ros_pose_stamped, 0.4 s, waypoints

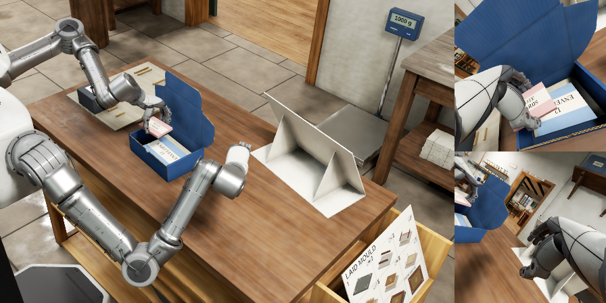R 562 -512 190, 47 29 -84, 71 44 55, 64, tips 12 11 134, 25 91 136, 6 91 136, -12 91 131. L 568 -113 129, 1 -6 -100, -100 -4 -1, 69, tips 11 -7 134, 25 -92 135, 7 -92 135, -10 -92 131. Base. Camera -332 -1278 1189, 58 52 -63, 70 -72 5
right_pose: {position: {x: 0.5619, y: -0.5117, z: 0.1898}, orientation: {x: 0.464, y: 0.838, z: 0.251, w: 0.139}}
right_gripper: {position: 0.0641}
right_thumb: {thumb_x: 0.0120, thumb_y: 0.0107, thumb_z: 0.1340}
right_index: {index_x: 0.0247, index_y: 0.0911, index_z: 0.1355}
right_middle: {middle_x: 0.0060, middle_y: 0.0909, middle_z: 0.1356}
right_ring: {ring_x: -0.0116, ring_y: 0.0912, ring_z: 0.1310}
left_pose: {position: {x: 0.5680, y: -0.1133, z: 0.1290}, orientation: {x: 0.721, y: -0.692, z: 0.024, w: 0.016}}
left_gripper: {position: 0.0688}
left_thumb: {thumb_x: 0.0114, thumb_y: -0.0068, thumb_z: 0.1336}
left_index: {index_x: 0.0246, index_y: -0.0916, index_z: 0.1352}
left_middle: {middle_x: 0.0067, middle_y: -0.0920, middle_z: 0.1353}
left_ring: {ring_x: -0.0105, ring_y: -0.0919, ring_z: 0.1315}
base: {forward: 0.0000, left: 0.0000, turn_left: 0.000}

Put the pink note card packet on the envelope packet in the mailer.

right_pose: {position: {x: 0.5618, y: -0.5113, z: 0.1902}, orientation: {x: 0.463, y: 0.838, z: 0.251, w: 0.139}}
right_thumb: {thumb_x: 0.0118, thumb_y: 0.0106, thumb_z: 0.1340}
right_index: {index_x: 0.0247, index_y: 0.0904, index_z: 0.1355}
right_middle: {middle_x: 0.0060, middle_y: 0.0910, middle_z: 0.1356}
right_ring: {ring_x: -0.0116, ring_y: 0.0914, ring_z: 0.1310}
left_pose: {position: {x: 0.5682, y: -0.1567, z: 0.1287}, orientation: {x: 0.679, y: -0.733, z: 0.031, w: 0.020}}
left_gripper: {position: 0.0544}
left_thumb: {thumb_x: 0.0104, thumb_y: -0.0288, thumb_z: 0.1316}
left_index: {index_x: 0.0237, index_y: -0.0800, index_z: 0.1344}
left_middle: {middle_x: 0.0065, middle_y: -0.0850, middle_z: 0.1343}
left_ring: {ring_x: -0.0103, ring_y: -0.0881, ring_z: 0.1314}
base: {forward: 0.0000, left: 0.0001, turn_left: 0.000}
